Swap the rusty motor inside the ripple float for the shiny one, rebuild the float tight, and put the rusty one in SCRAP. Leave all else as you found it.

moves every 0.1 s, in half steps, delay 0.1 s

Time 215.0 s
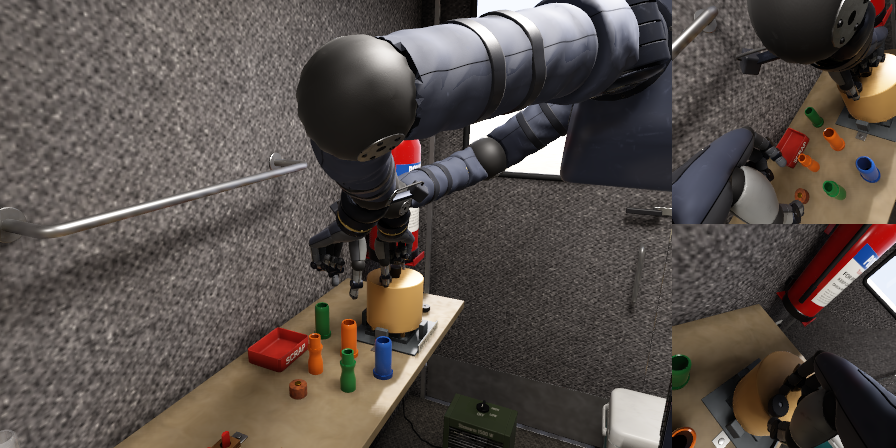C516 R527597488500600500518500598017t514524624i516569626m506544564r490541557l478540552e584539513 L504581441500600500552500415029t515483624i515423625m506456574r490460566l479461560e506502346

R501498502500416500500m500499507r500499506e519472563
R503498501501394502500i499501500m500500506l501499505
R503500501498388501500m500500502e531452585
R503500501498388501500m500500502r500500502
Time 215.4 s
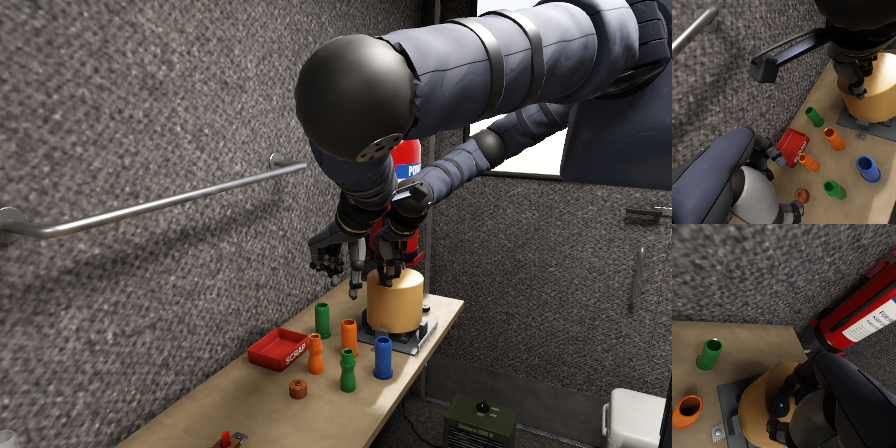C516 R527597488500600501467499594017t515524624i516569626m507543572r490540563l479539556e587534524 L504581441500600500552500415029t515483624i515423625m506456574r490460566l479461560e506502346

R500500500500390500500m500500502r500500502l500500502e535440579
R499500498500390500500
R500498500498390501500e533430562
R500498500498390501500
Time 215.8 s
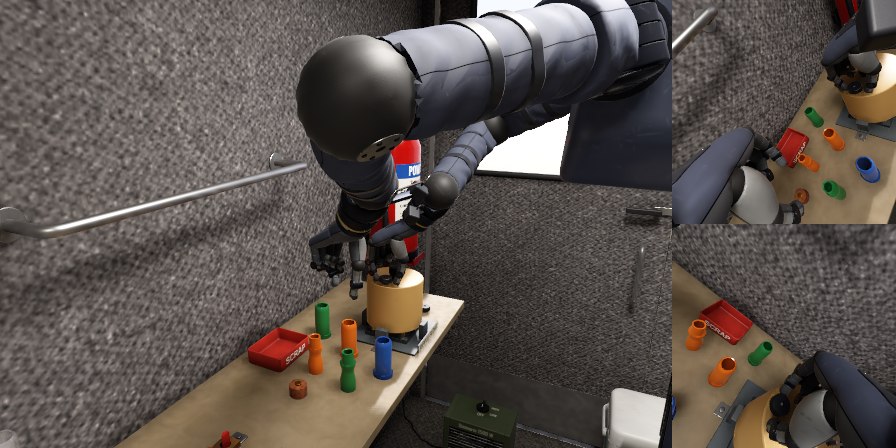C516 R527597488500600501408500539018t515524624i515570626m507543574r490540565l478539559e594522540 L504581441500600500552500415029t515483624i515423625m506456574r490460566l479461560e506502346

R500498500498390501500e493408528
R498500501497404499500
R496498501497422499500e451408484
R497498497498430501500t500502500i500497500
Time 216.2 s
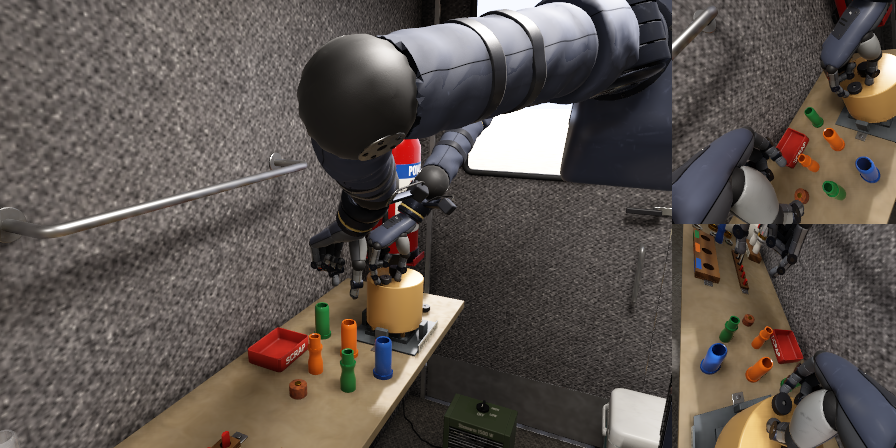C516 R528597488500600501407501462018t515524624i515570626m507543574r490540566l478539560e593503546 L504581441500600500552500415029t515483624i515423625m506456574r490460566l479461560e506502346

R496496501499452503500t500505500i500494500
R495494504500480500500i500494500
Rt500504500i500495500
R501500502500502500500i500495498
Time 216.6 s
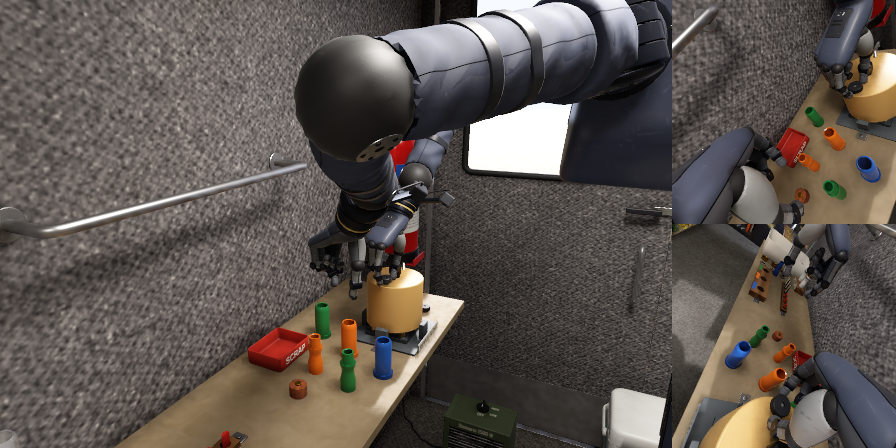C516 R527597488500600500426500433013t515527624i515567626m507543574r490540566l478539560e582488538 L504581441500600500552500415029t515483624i515423625m506456574r490460566l479461560e506502346

R502502499500520500500t501509498i502490497m500500498r500501498l501501498
R501502497500544500500t501514496i502484495m500500497r500500497
R501500502500558500500t502516495m500500497r500500497l501500497e582612551
R499498504500570500500t502517495i502485496m500500497r500500497l501500497
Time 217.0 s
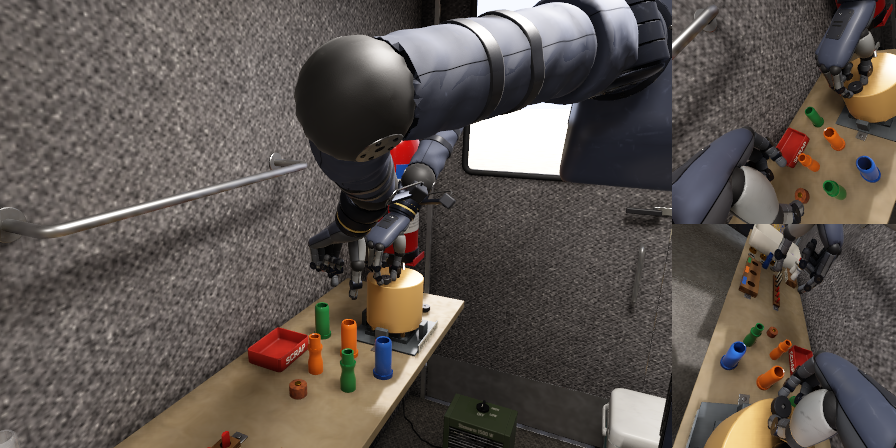C516 R527597487501600500417501445011t514528624i515564625m507543573r490540564l479540558e589497545 L504581441500600500552500415029t515483624i515423625m506456574r490460566l479461560e506502346

R499498503501590502500t503515495m500500497r500500497e547604500
R499500503501606502500t502514496i503484495m500500497r500500497l500500498
R499500503501612502500m500500497r500500497l500500498e494584455
R499500503502612499500
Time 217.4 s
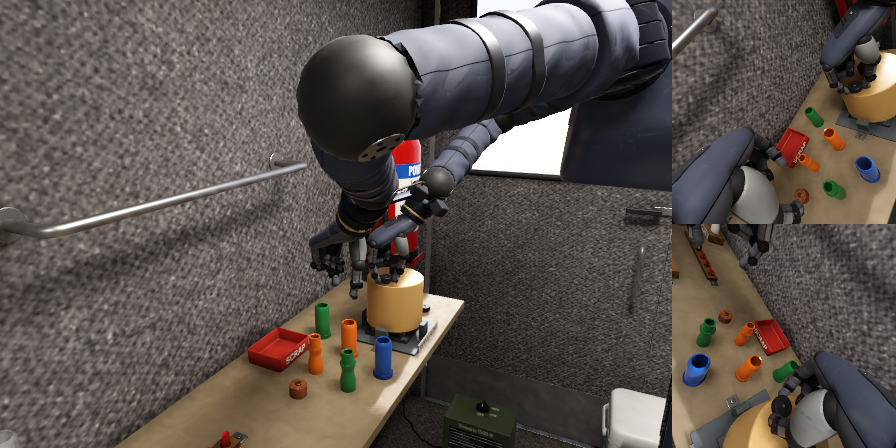C516 R527597488500600499400500505010t515529624i515565626m507543569r490540560l479540555e600519545 L504581441500600500552500415029t515483624i515423625m506456574r490460566l479461560e506502346

R501500502502612499500m500500497r500501498l500501498e461564427
R500500500502612499500e454554421
R502500499502612499500t501515496m500500497r500501498l500501498e453542417
R502500499502610499500t501512497i501488497m500501498
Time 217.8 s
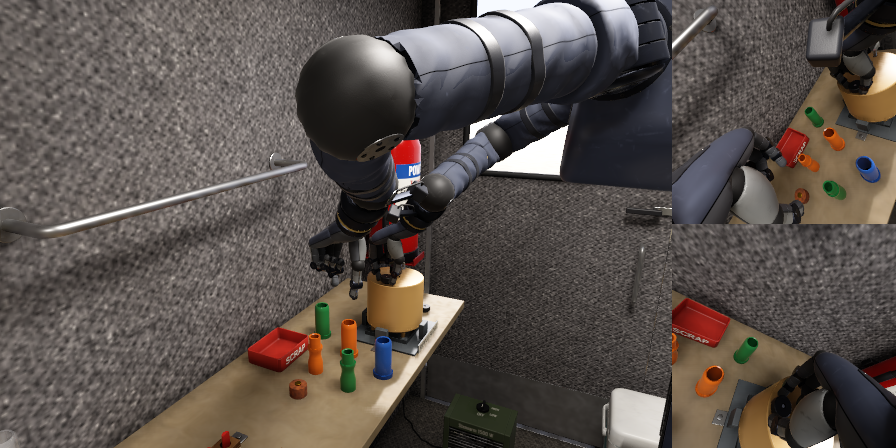C516 R527597488500600499437501578010t515529624i516564625m507543566r490541558l479540553e593533531 L504581441500600500552500415029t515483624i515423625m506456574r490460566l479461560e506502346

R503498501502608499500m500501498r499501499l500501499e466534414
R503498501501596497500t501509498i500491498e463510433
R502500499502556499500t500503499i500497499m500499501r500500501
R502498499500508500500t500499500i501501500m500499501l500499501e490490497
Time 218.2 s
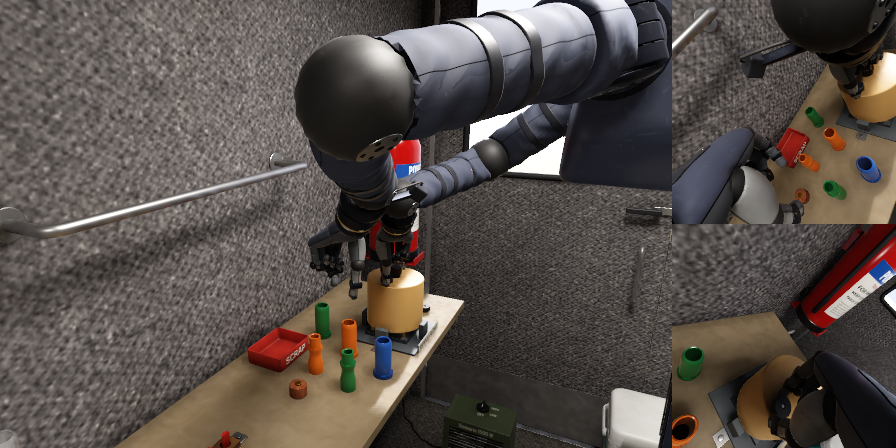C516 R527597488500600500510500599011t515528624i516564626m507544563r490542556l478541551e585539514 L504581441500600500552500415029t515483624i515423625m506456574r490460566l479461560e506502346

R502498499500452500500t500498500i501502500e507480538
R501500502500408500500t500496500i501502500
R503500501500390500500t500496500i500502500e528460583
R503498501500388500500i500503500m500500501
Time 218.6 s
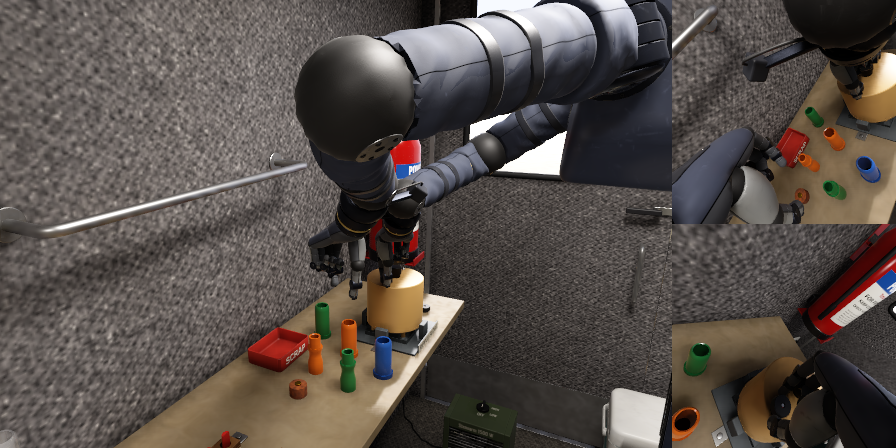C516 R527597488500600500483500599014t515526624i516567626m507543564r490541557l478540552e586536520 L504581441500600500552500415029t515483624i515423625m506456574r490460566l479461560e506502346

R500500500498390501500t500499500i499502499m500500505r500500503l501499503e535444583
R500500500498390501500m500500506r500500504l501499504
R500498500498388501500m499500506r500499503l500499502e536434570
R500498500498388501500m499500505r500500502l500500502
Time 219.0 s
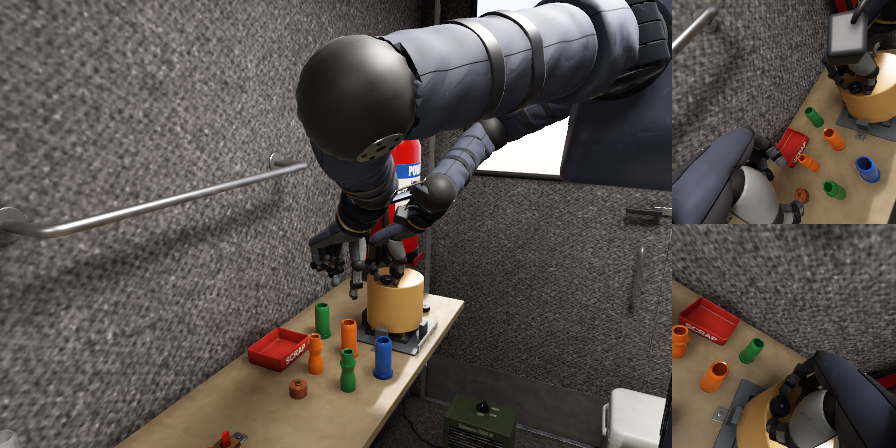C516 R527597488500600500416500554018t515524624i516569625m507543568r490541560l479539555e593524537 L504581441500600500552500415029t515483624i515423625m506456574r490460566l479461560e506502346

R500498500498388501500r500500502l500500502e514420544
R500500500498392501500r500500502
R498498501498408501500m500501502r500500502l500500502
R498498501498422501500r500500502
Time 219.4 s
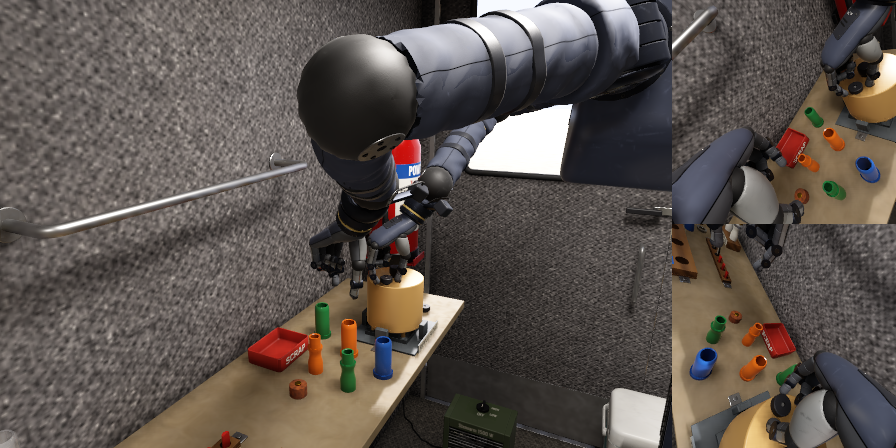C516 R528598488500600501403501475018t515524624i516570625m506543573r490541563l478539557e595508547 L504581441500600500552500415029t515483624i515423625m506456574r490460566l479461560e506502346

R497498499498432501500l501500502
R495496504500458500500r500500502
R495496504500486500500
hold
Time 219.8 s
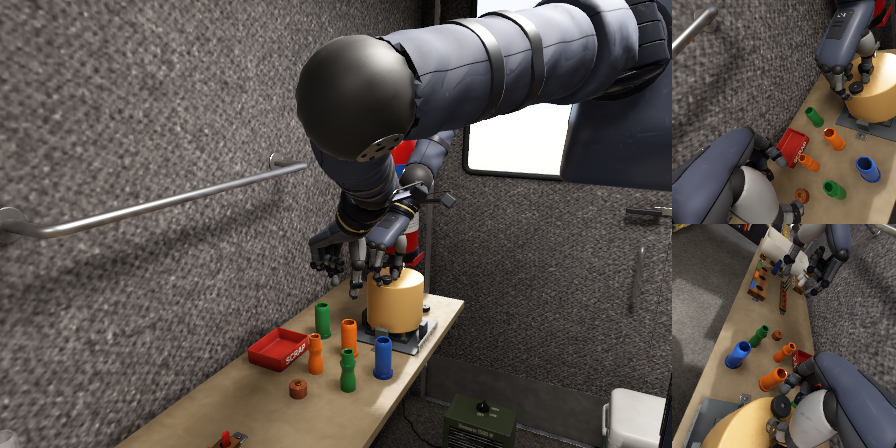C516 R527597488500600500426500433018t515524624i516570625m506544574r490541565l479539559e582488539 L504581441500600500552500415029t515483624i515423625m506456574r490460566l479461560e506502346

hold
hold
hold
Rt500505500i499497500
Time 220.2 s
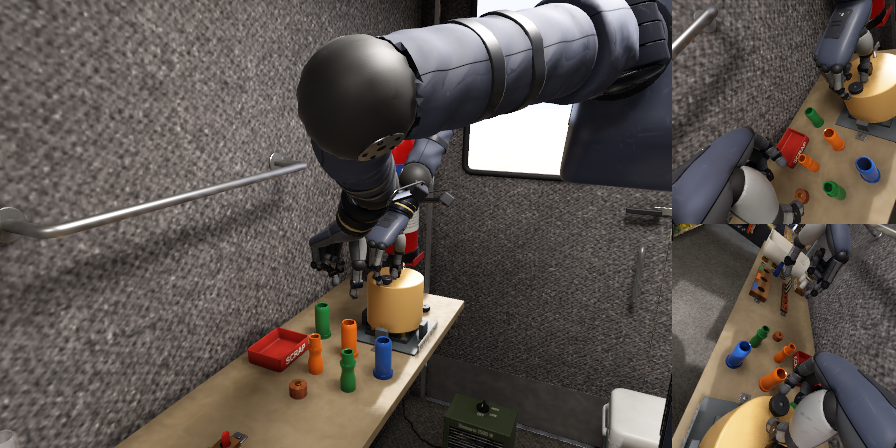C516 R527597488500600500426500433018t515524624i516570625m506544574r490541566l479539559e582488538 L504581441500600500552500415029t515483624i515423625m506456574r490460566l479461560e506502346

hold
R500498500i500497500
R500500500500506500500t500499500i500496500
R501502497500534500500i500496500e544558539
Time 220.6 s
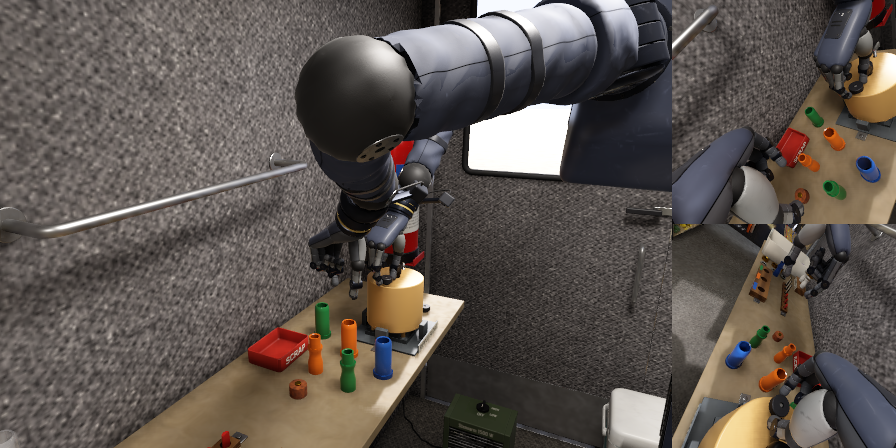C516 R527597488500600500426500433014t515527624i515568625m506544574r490541566l479539559e582488538 L504581441500600500552500415029t515483624i515423625m506456574r490460566l479461560e506502346

R501500497500566500500i500496500e574596556
R499498503500588500500t500507499i500497499m500500499
R498498505501602502500t501513497i501492497m500500497r500500497l500500498e550612509
R499500504503610501500t501517496i502487496
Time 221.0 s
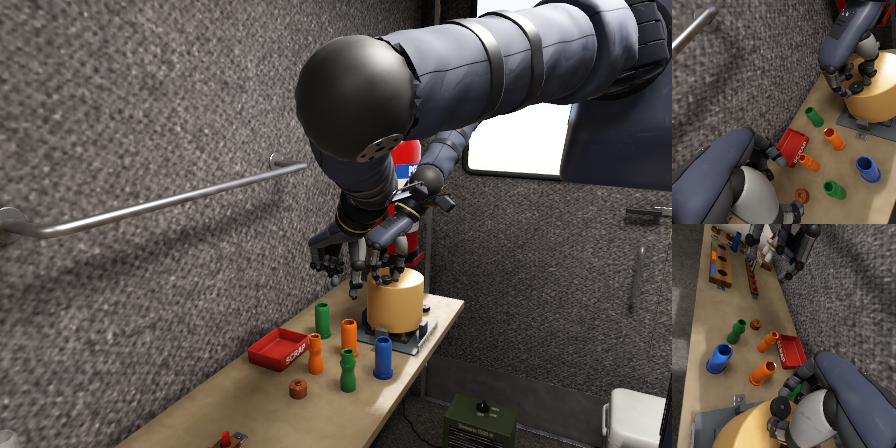C516 R527597487501600499405501469013t515526624i515565625m506544574r490541566l479539559e594505546 L504581441500600500552500415029t515483624i515423625m506456574r490460566l479461560e506502346

R498498501503612501500t502514496i502486496m500500497l501500497e489580459
R498500501502612499500t502514496i502486496m500500497r499500497
R498500501502612499500m500500497l501500497e459562430
R500498500502612499500t502515496m500500497r500500497
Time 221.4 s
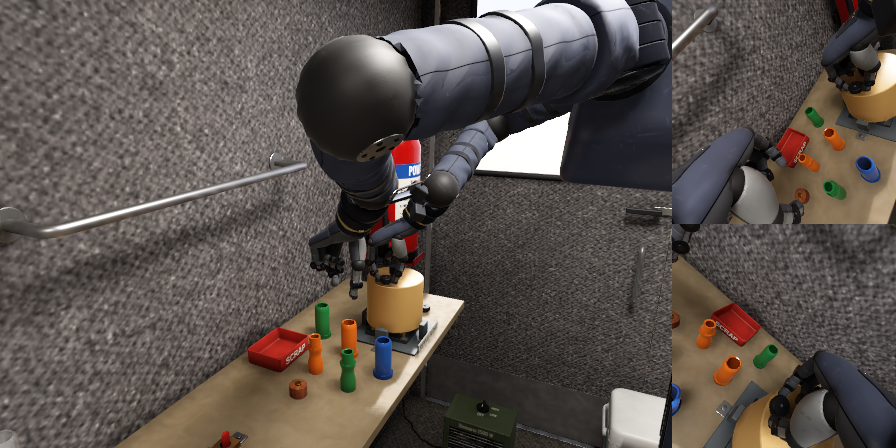C516 R527597488500600499413500549011t515528624i516564625m506544570r490541562l479539557e594523539 L504581441500600500552500415029t515483624i515423625m506456574r490460566l479461560e506502346

R500498500502612499500m500500497r500500497l500500498e461550416
R501500497502612499500m500500497l500500498
R501500497502610499500t502513497i501489497m500500497r500501497l500500498e468538414
R501498497502588499500t502507498i501494498m500500499r500500499l500500499
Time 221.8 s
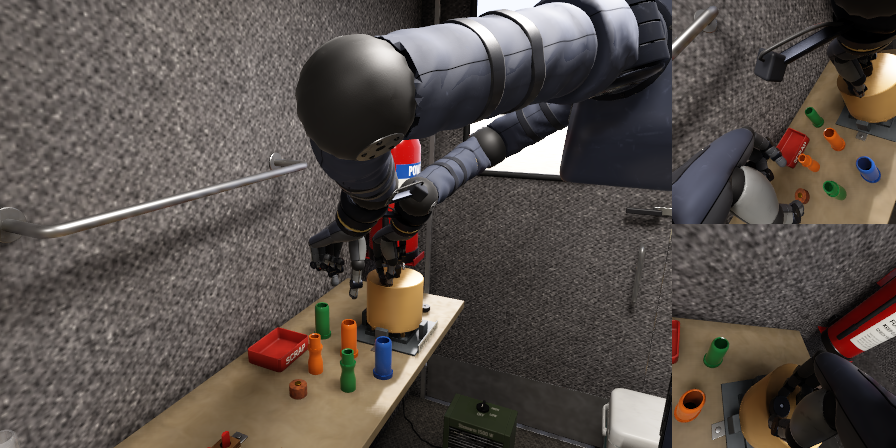C516 R527597488500600499478500598011t514528624i516564625m506544567r490540559l479539554e586535522 L504581441500600500552500415029t515483624i515423625m506456574r490460566l479461560e506502346

R502498499502546499500t500501500i500499500m500500502r500500501l500500501
R502500499500492500500t500498500i500501500m500500502
R500500500500436500500t500497500i500502500
R501498502500400500500t500497500e521464575
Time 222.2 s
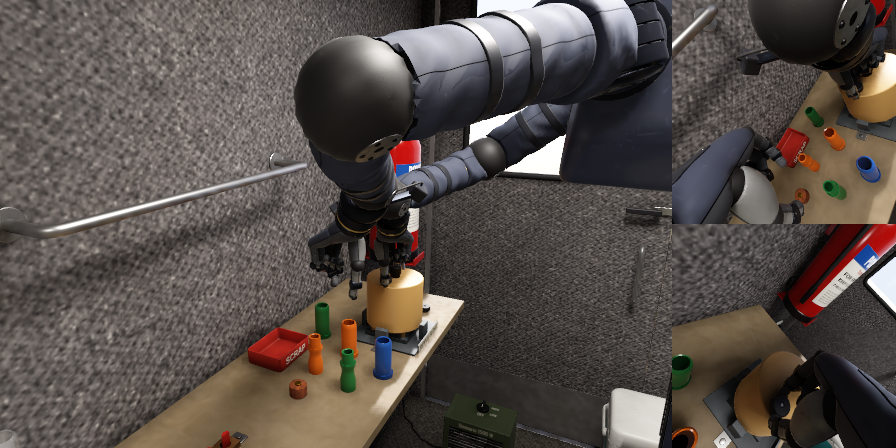C516 R527597488500600500513500599013t514527624i515566625m506544567r490540559l479539554e584538514 L504581441500600500552500415029t515483624i515423625m506456574r490460566l479461560e506502346

R501498502500390500500
R503500501500388500500t500498500m500500501r500500501l501500501e532448586
R502502499500388500500i500501500m500499503r500500502l500500503
R500500500498388501500t501499500i500502500m500498504e538438575
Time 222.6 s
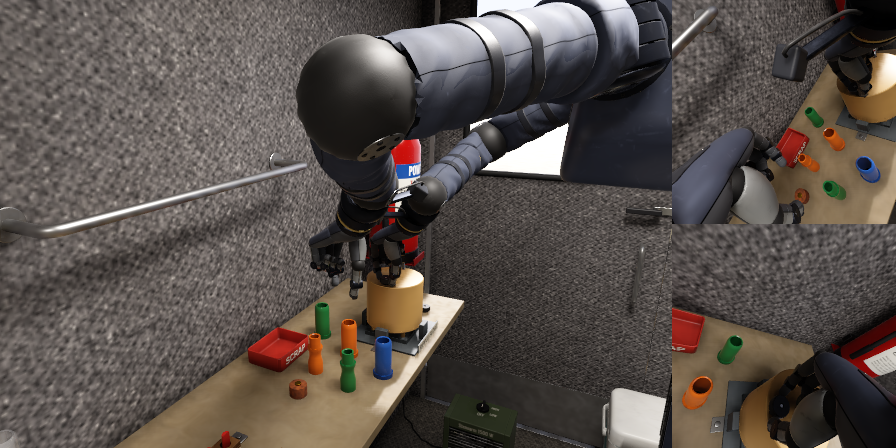C516 R527597488500600501440499580016t514525624i516567625m506544567r490541560l479539554e589529531 L504581441500600500552500415029t515483624i515423625m506456574r490460566l479461560e506502346

R500498500497390499500m500499504r500500502l500500503
R502498499498390501500r500500502e526428554
R502500499498388501500m500500502r500500502l500500502
R500500500498396501500i499500500m500501502r500500502e480406516
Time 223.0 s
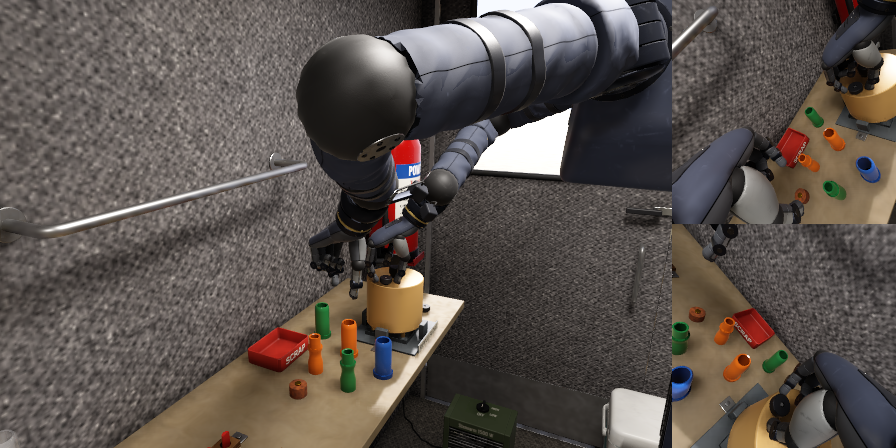C516 R527597488500600501400500510017t515524624i516569625m506543572r490540562l478539558e596516545 L504581441500600500552500415029t515483624i515423625m506456574r490460566l479461560e506502346

R496498501498412501500r500500502e457402492
R498498501497426499500r500500502l501500501e437400468
R496498501497440499500t500504500i500496500r500500502
R495496504501466502500m500500501
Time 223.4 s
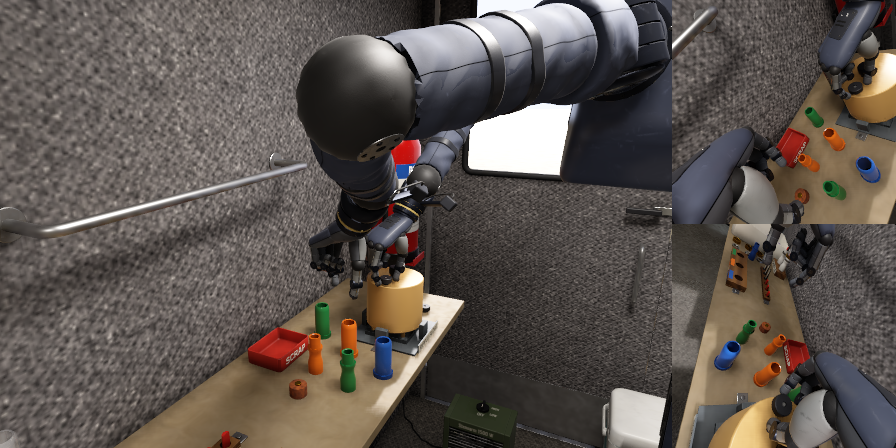C516 R528598488500600500417500444018t515524624i515570625m506543574r490540565l478539559e588496544 L504581441500600500552500415029t515483624i515423625m506456574r490460566l479461560e506502346

Rt500504500i500495500
Rt500504500i500496500
R502500499497508499500t500504499i500496499
R501500497499532498500t501509498i502490497m500500497r500500497l500500498
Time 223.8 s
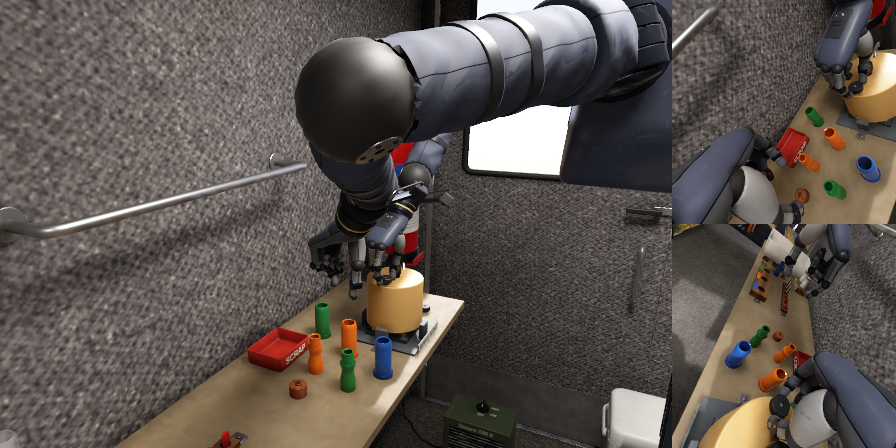C516 R527597488500600500426500432013t515527624i515566626m507543574r490540566l479539560e582488538 L504581441500600500552500415029t515483624i515423625m506456574r490460566l479461560e506502346

R501500497500556500500t502514496i503485495e583610559
R501500502500566500500t503515496i502487496m500500497r500500497l501500497
R499498504501582502500t503515496i502486496m500500497r500500497
R499498503503600501500i501486496m500500497l501500497e536606487
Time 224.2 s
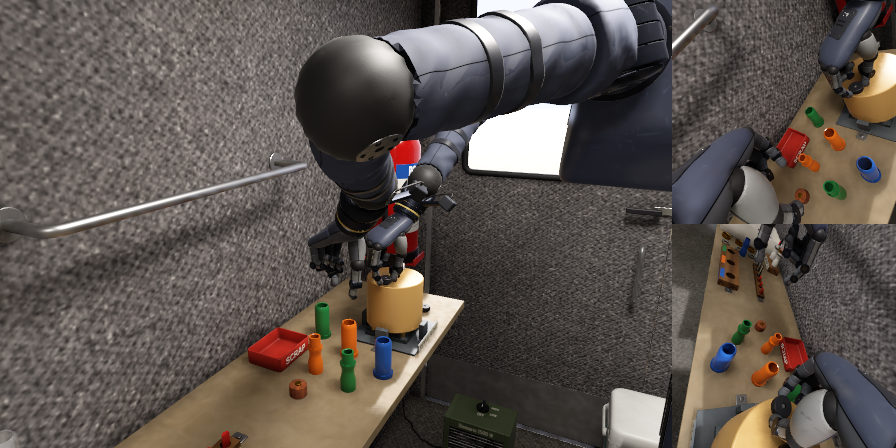C516 R527597488501600499408500461010t514529624i516564625m507543571r490540563l479539557e595505547 L504581441500600500552500415029t515483624i515423625m506456574r490460566l479461560e506502346

R497498503501612502500m500500497r500500497
R496500501501614502500m500500497r500500497l500500498e478576446
R498500501502612499500m500500497l500500498
R501500502502612499500m500500497r499501497l500500498e459558421
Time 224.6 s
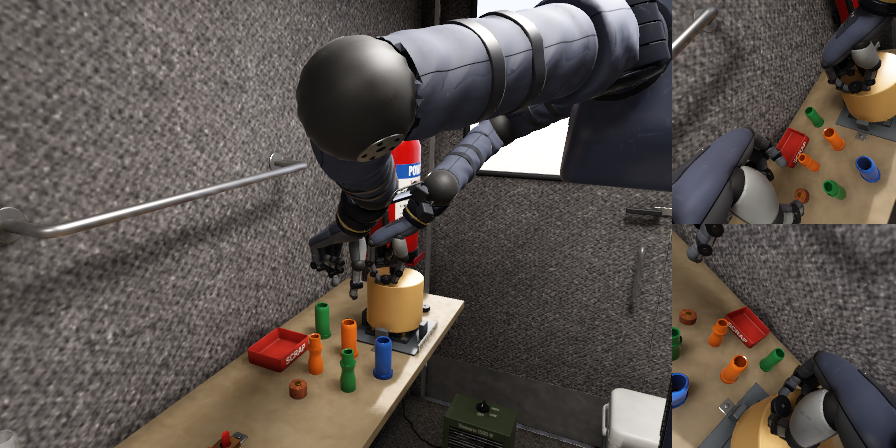C516 R527597488500600499407500537010t516529624i515564625m507543568r491540560l479539554e598526541 L504581441500600500552500415029t515483624i515423625m506456574r490460566l479461560e506502346

R501500502502612499500t501513496i502488496m500500497l500501498e453544419
R501498502502612499500t501511497i502489497m500501498
R503498501502612499500t500506499i501494499m500501498r500501499l500501499e462538414
R502500499502608499500t500505499i500496499m500501499e462520420
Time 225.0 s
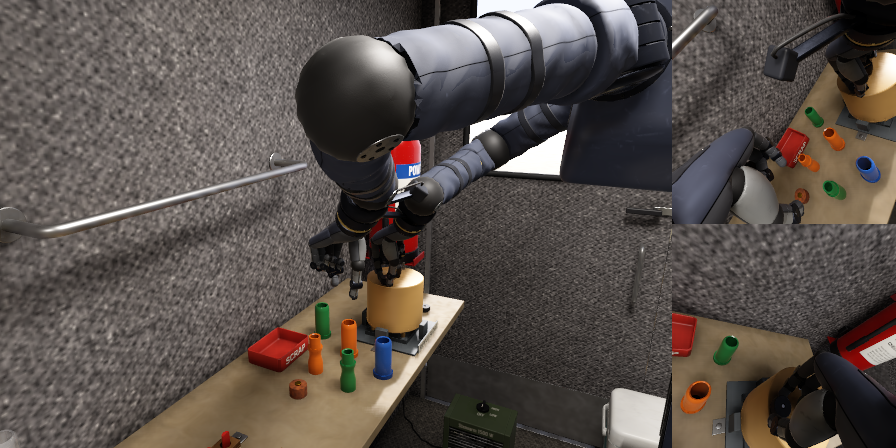C516 R526597488500600499465500594010t515528624i516564625m507544564r490541557l479540552e589537524 L504581441500600500552500415029t515483624i515423625m506456574r490460566l479461560e506502346

R502498499502572499500t500502499i500498499e469500450
R502498499500528500500t501500500i500500499m500499501r500499500
Rt500498500i500500499
R503500501500500500500t500497500i500502500l500499501
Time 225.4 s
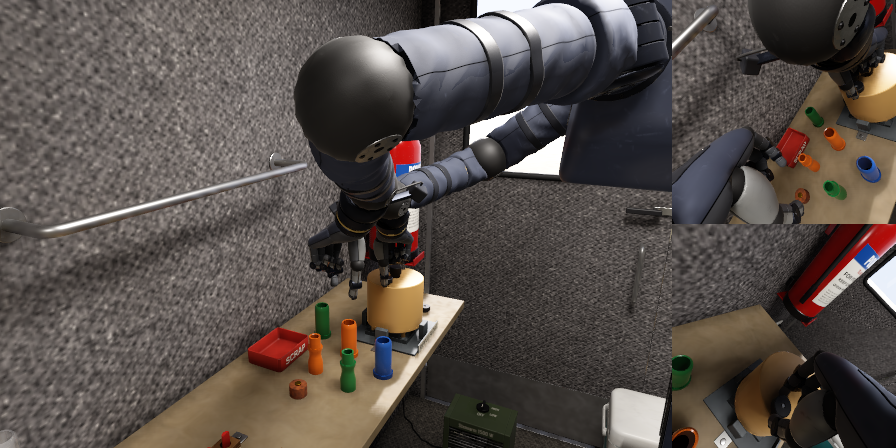C516 R527597488500600500518500598012t515528624i515566625m507544563r490541557l479541552e584539513 L504581441500600500552500415029t515483624i515423625m506456574r490460566l479461560e506502346

hold
Rt500498500
R499500498500496500500m500500502r500500502l501500501
R500500500500462500500i500501500m500500506r500501504l500500503
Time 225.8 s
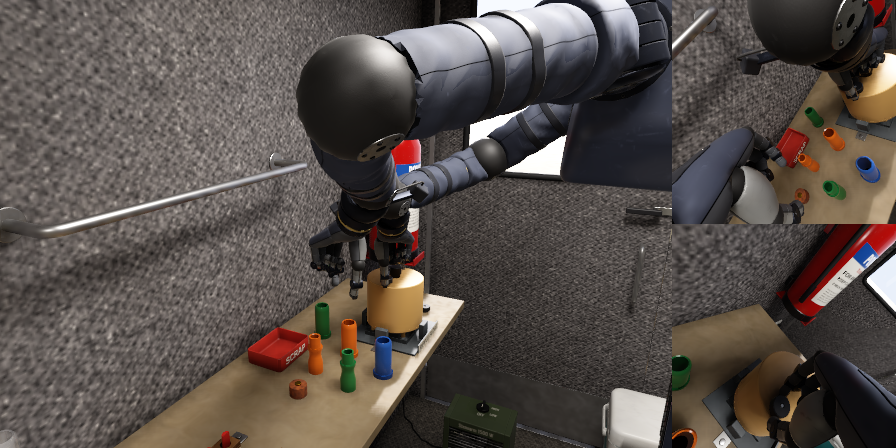C516 R527597488500600500519500598016t515525624i515568625m507543564r490540557l478540552e584539513 L504581441500600500552500415029t515483624i515423625m506456574r490460566l479461560e506502346

R501498502500418500500m500500506r500500504
R501498502500396500500m500500505r500500504e523460581
R503500501500390500500i500501500r500499504l500500502
R503500501500390500500m499500502r500500504e533444584
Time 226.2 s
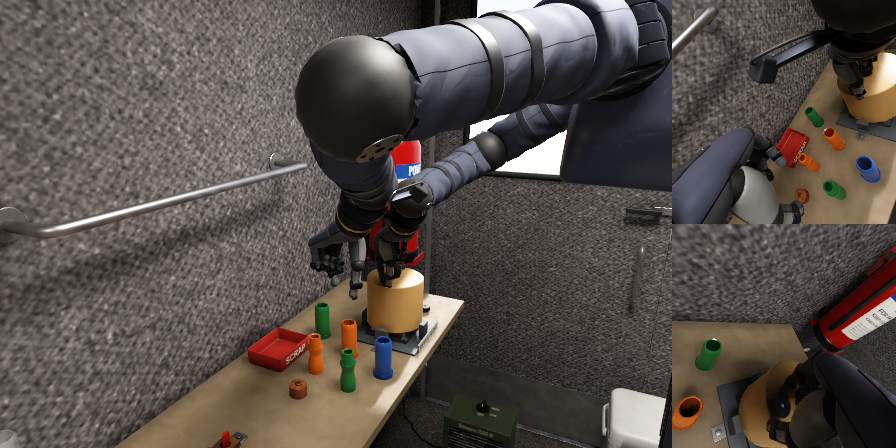C516 R527597488500600500469500595017t515524624i515569625m507543570r490540561l478540555e587534523 L504581441500600500552500415029t515483624i515423625m506456574r490460566l479461560e506502346

R500500500498390501500m499500502r500500502
R499498498498388501500m500500502r500500502l501500502e539438573
R500498500498388501500m500500502
R501498502498390501500e520424548
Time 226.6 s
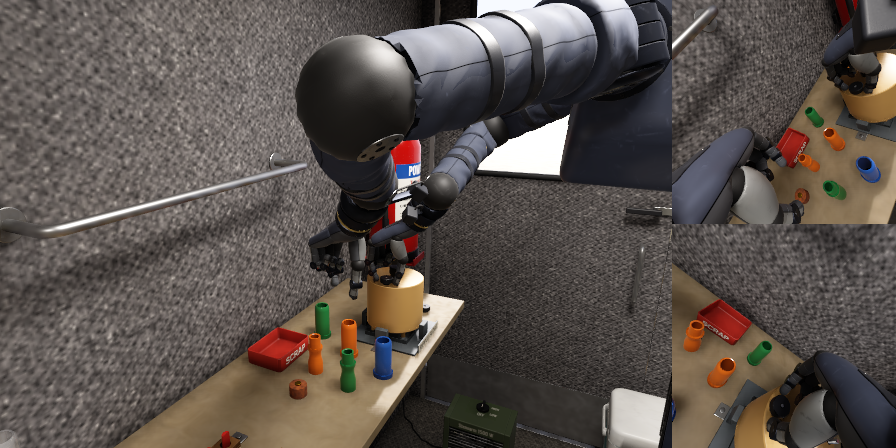C516 R527597488500600500409500541017t515524624i515570625m506543573r490540565l478540557e594522540 L504581441500600500552500415029t515483624i515423625m506456574r490460566l479461560e506502346

R500500500498390501500l500500501
R498500501498404501500
R498498501497422499500
R497498499497430499500l500499501e424396455
